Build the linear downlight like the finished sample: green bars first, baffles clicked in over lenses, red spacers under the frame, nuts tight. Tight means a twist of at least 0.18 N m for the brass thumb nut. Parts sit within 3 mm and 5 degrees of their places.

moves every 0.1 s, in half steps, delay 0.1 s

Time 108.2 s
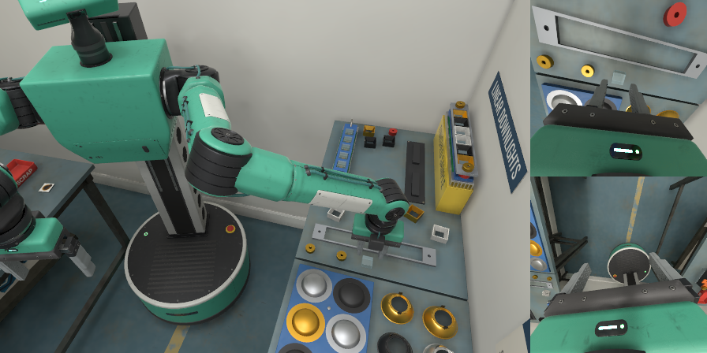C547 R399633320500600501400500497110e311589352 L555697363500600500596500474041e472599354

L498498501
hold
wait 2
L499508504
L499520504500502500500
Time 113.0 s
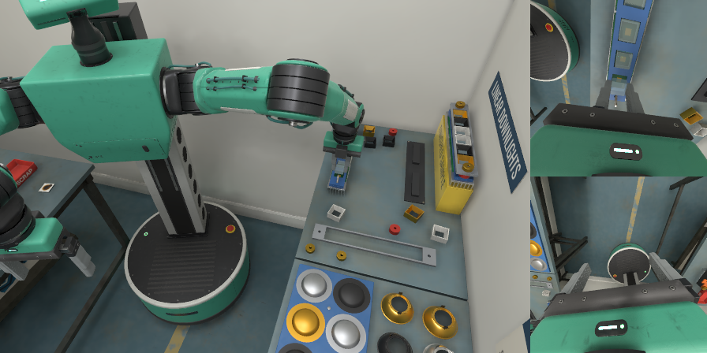C547 R399633320500600501400500497110e311589352 L548696440500600500595500468027e508583379

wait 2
L498498501
L498502501
L498508501
L499514504
L499514504
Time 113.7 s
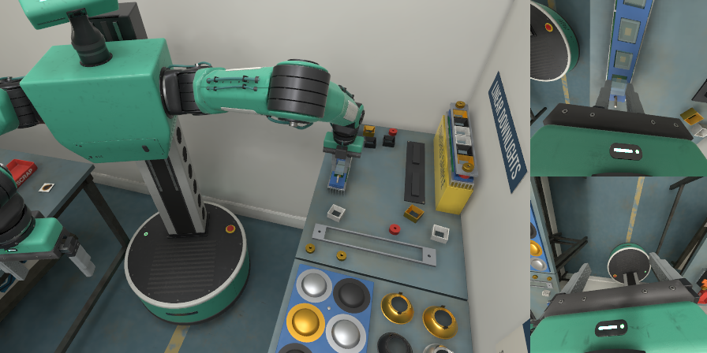C547 R398633320500600501400500497110e311589352 L548696439500600500595500468027e508583379

L499512502498500499500
L498510501
L498506501
hold
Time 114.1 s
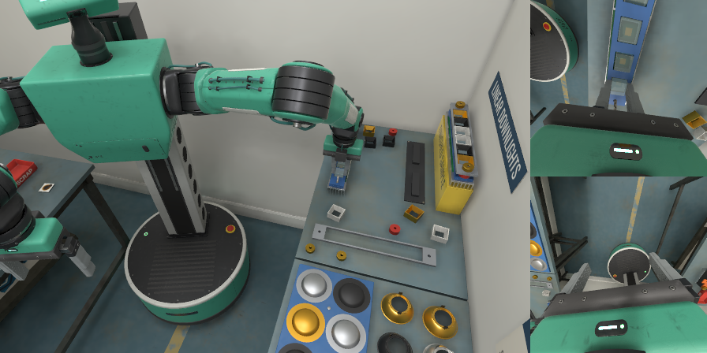C547 R399633320500600501400500497110e311589352 L548700440500600500595500468027e510585380

hold
hold
L498498501500500500511
hold
hold
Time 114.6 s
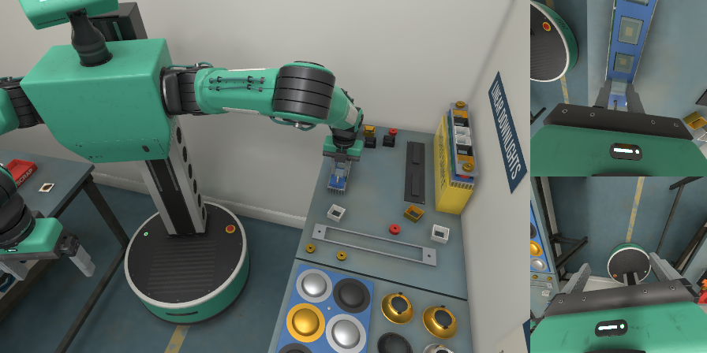C547 R398633320500600501400500497110e311589352 L548700440500600500595500468029e510585380

hold
L499490502
L499478502
L511468491500504500515
L534460475500510500500
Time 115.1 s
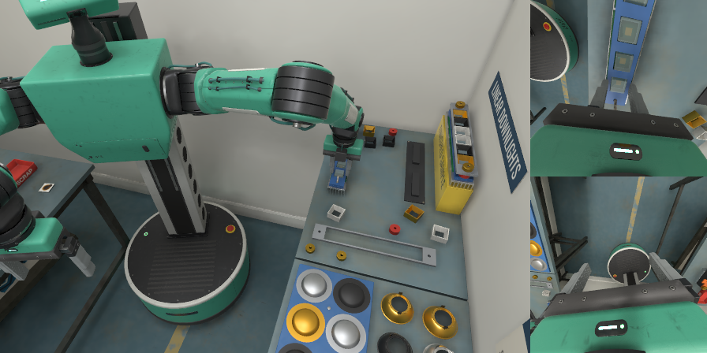C547 R399633320500600501400500497110e311589352 L548698440500600500595500468038e509584380

L556466456500518500500
L571480443500522500500
L579492437500524500500
L580496438500524500500e507520496
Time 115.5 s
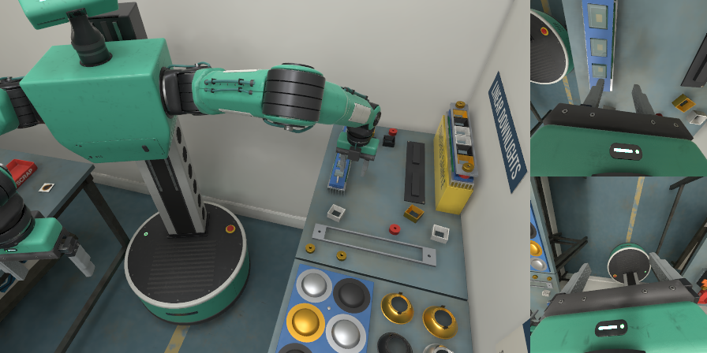C547 R398633320500600501400500497110e311589352 L558692431500600500591500458053e506584376

L580498438498524499500
L579498437498524499500
L581498436499524498500
L581498436499524498500
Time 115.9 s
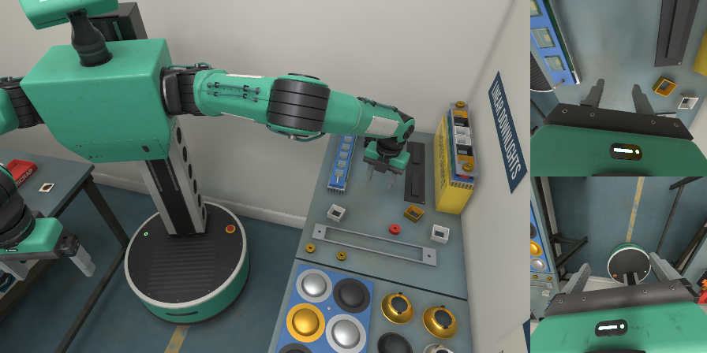C547 R399633320500600501400500497110e311589352 L576692418499600500582501443053e508589376

L576502439499524498500e526534510
L571510443500522500500e530538513
L556516456500516500500e528538512
L535520473
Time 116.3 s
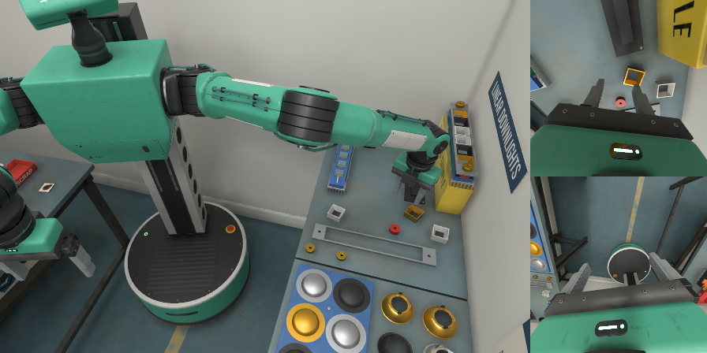C547 R399633320500600501400500497110e311589352 L592693405500600500571501430053e513596378

L515514490499502498500
L503506497
hold
hold
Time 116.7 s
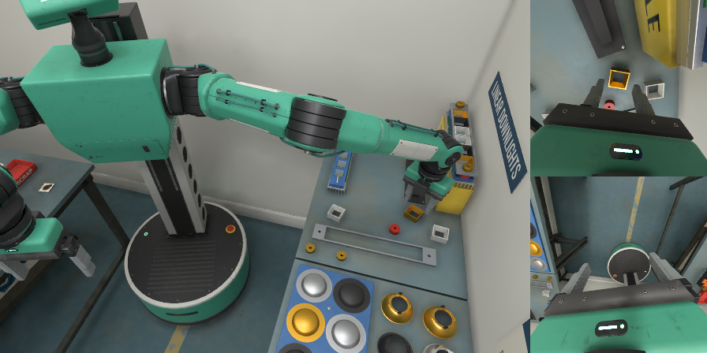C547 R399633320500600501400500497110e311589352 L597697401500600500569500427053e516600379

hold
hold
L497508503
L497520503
L498536501
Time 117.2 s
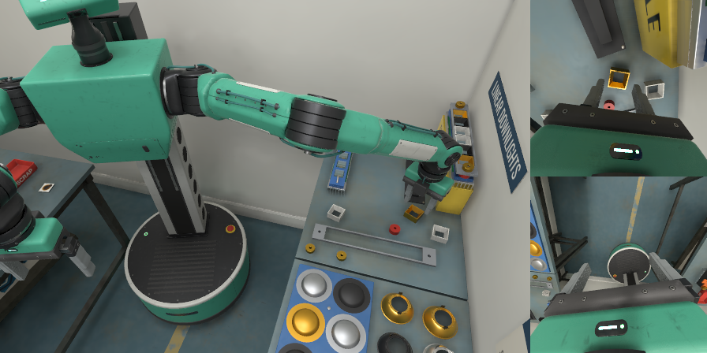C547 R398633320500600501400500497110e311589352 L597698401500600500569500427053e516601379

L498542499
L499536502
L498522501e510510507
Le508502507
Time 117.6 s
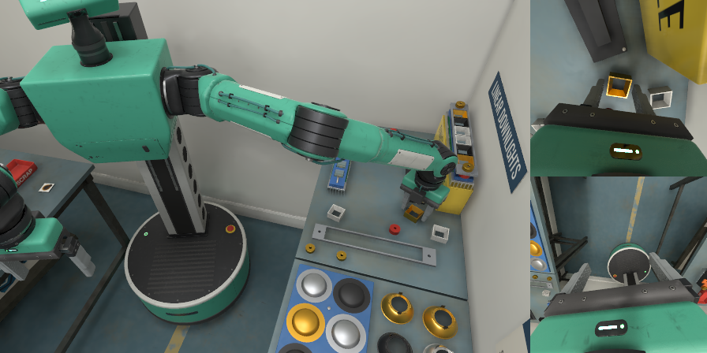C547 R399633320500600501400500497110e311589352 L597706401500600500569500427053e518606379

L498498501
hold
hold
L498498501500502500478
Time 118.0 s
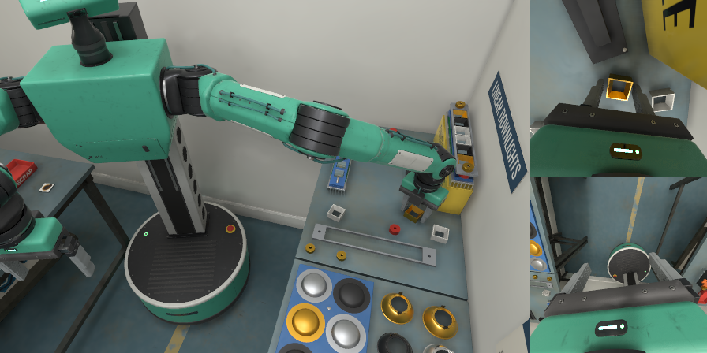C547 R398633320500600501400500497110e311589352 L597707401500600500569500427053e519605380

hold
hold
hold
L499496502
L499486504
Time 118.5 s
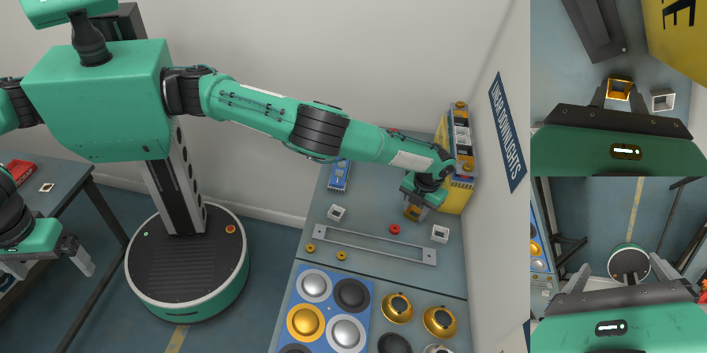C547 R399633320500600501400500497110e311589352 L597707401500600500568500427039e519606380

L493474508498498499490
L475466528498492499500
L456466552500486500500
L441472568500482500500
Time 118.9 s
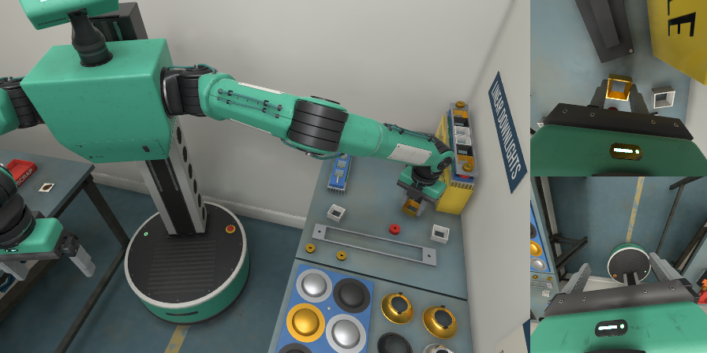C547 R399633320500600501400500497110e311589352 L594703404500600499571499429039e517602379

L435478575502480501500
L430484578502478501500e485466500
L426486574500478500500
L422484569499476502500
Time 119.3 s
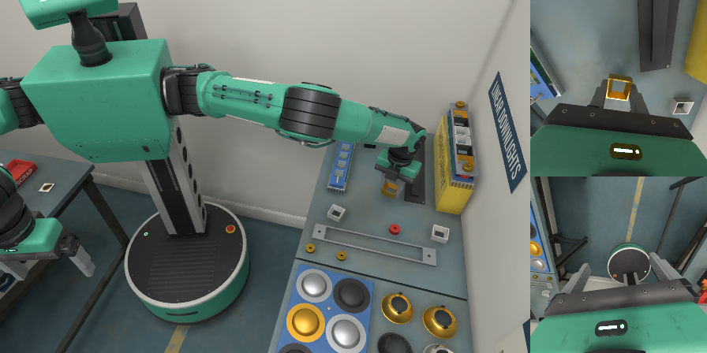C547 R399633320500600501400500497110e311589352 L580699419501600500580499440039e514594379

L417484563501476502500
L412484558502476501500e480470496
L412484554500476500500
L413484548500478500500
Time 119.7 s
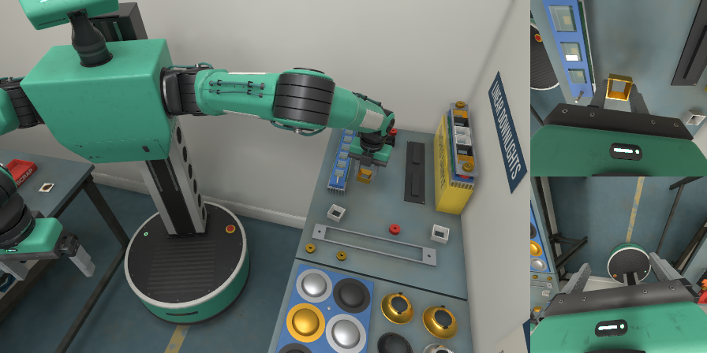C547 R398633320500600501400500497110e311589352 L563696432501600500589499455039e510587379

L419486541499480502500
L442490529501484502500
L463492519502490501500
L481496509500496500500
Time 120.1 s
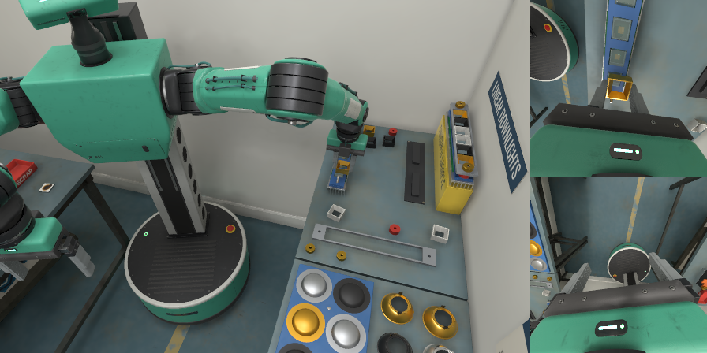C547 R398633320500600501400500497110e311589352 L549694439500600500595500467039e507582379

hold
hold
hold
hold
hold
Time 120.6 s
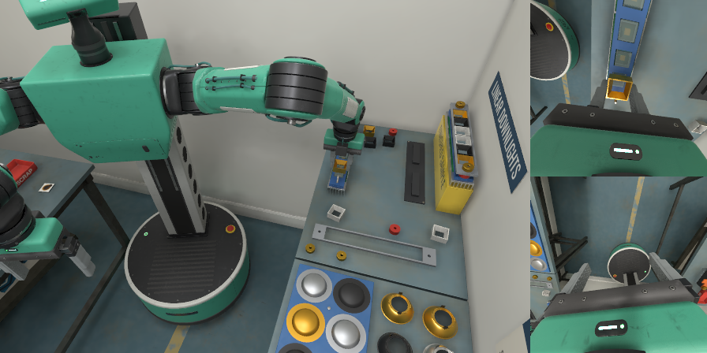C547 R399633320500600501400500497110e311589352 L548693439500600500595500468039e507582379

hold
L499506502
L498514501
L498518501
L498518501
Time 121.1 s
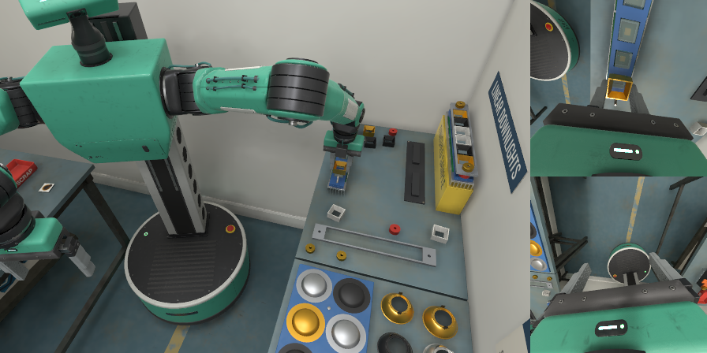C547 R398633320500600501400500497110e311589352 L548696439500600500595500468039e508583379

L498516501
L498514501
L499514502
L499516502e509506505
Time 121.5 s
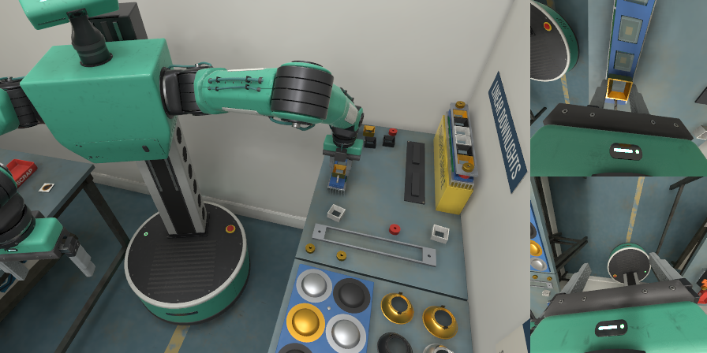C547 R398633320500600501400500497110e311589352 L548699439500600500595500468039e510584380

L499522502e512508508
L499528502
L499528502
hold
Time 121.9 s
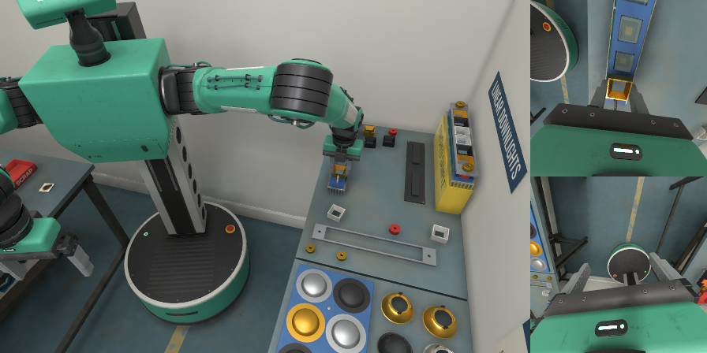C547 R398633320500600501400500497110e311589352 L548699439500600500595500468039e510584380

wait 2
L499514502
L499502502500498500511
L499500502
hold
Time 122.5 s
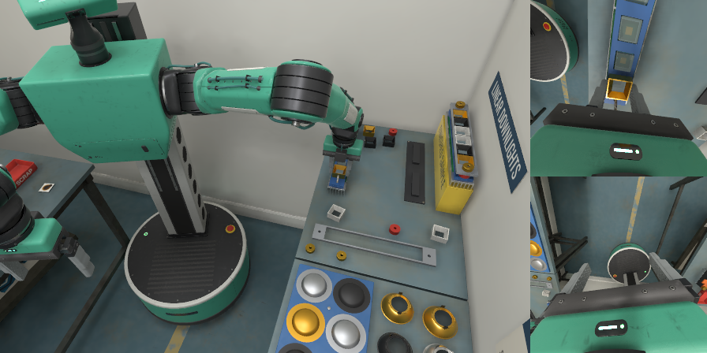C547 R398633320500600501400500497110e311590352 L548700439500600500595500469050e510584380

L495494503
L496492501
L498482501
L501468502
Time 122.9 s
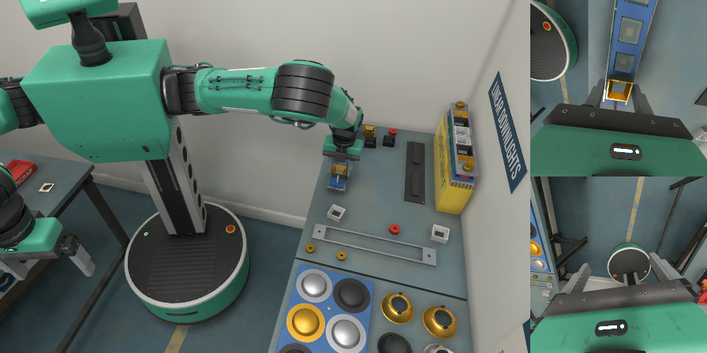C547 R398632320500600501400500497110e311589352 L548699440500600500595500469050e510584380

L507442510
L519426520500500500503
L545436540
L568460559
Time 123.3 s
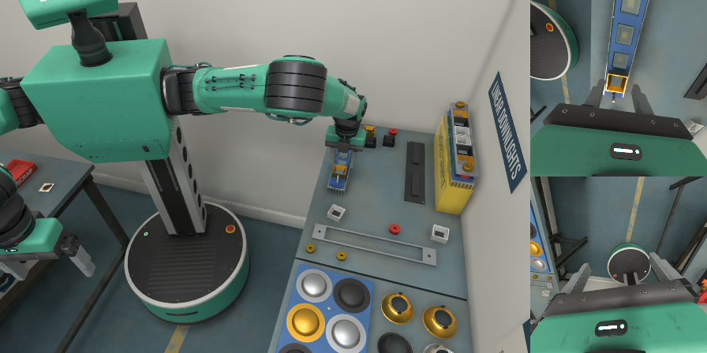C547 R398633320500600501400500497110e311589352 L550689441500600500595500469053e506580379

L581484571e565516554
L583496572500498500500e568524559
L583498572
L581498571
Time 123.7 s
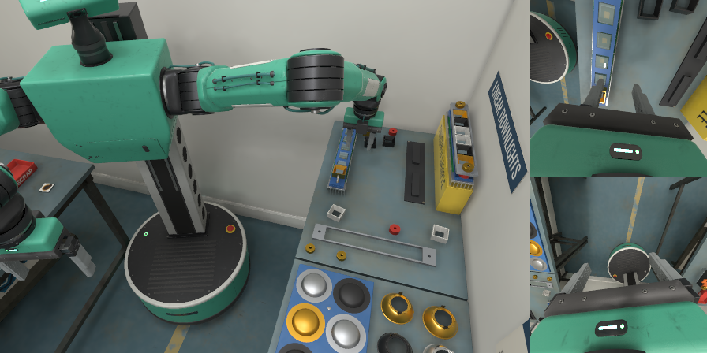C547 R399633320500600501400500497110e311589352 L565684454500600500595500470053e518583389

L581498571501498498500
L583500572
L583506572
L578518568e551540577
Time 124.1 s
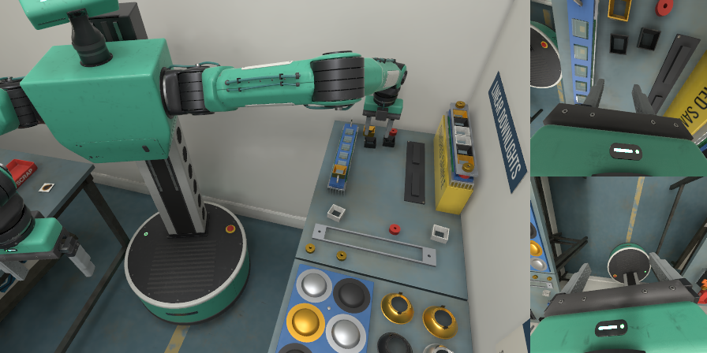C547 R398633320500600501400500497110e311589352 L583684469500600500596501471053e531592402

L566538559
L553554547499498498500
L533552530
L516538515
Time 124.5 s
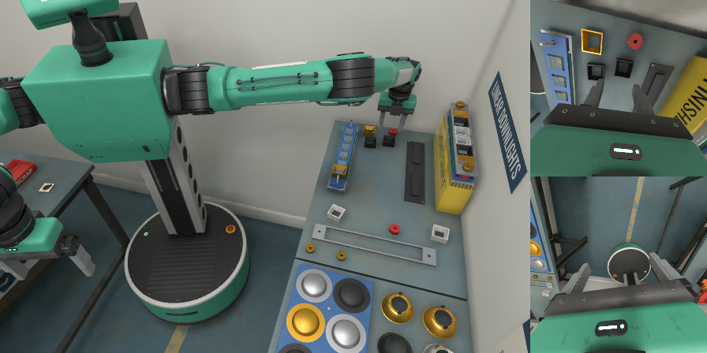C547 R399633320500600501400500497110e311590352 L596690480499600500596501471053e540601417

L505516506
L499504502
hold
hold
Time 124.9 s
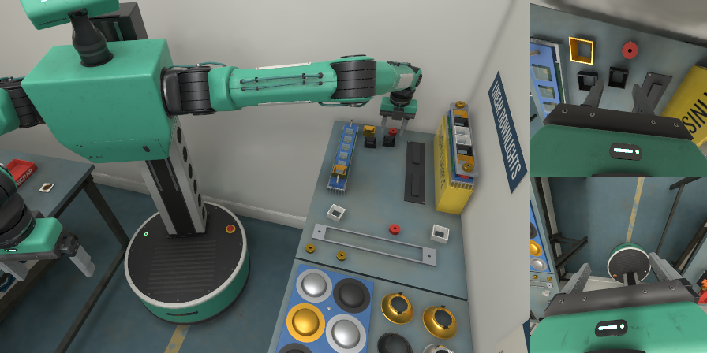C547 R398633320500600501400500497110e311590352 L600697483500600500596500472053e542604421

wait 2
L498508501
L496522501
L495538503
L497544503500502500500
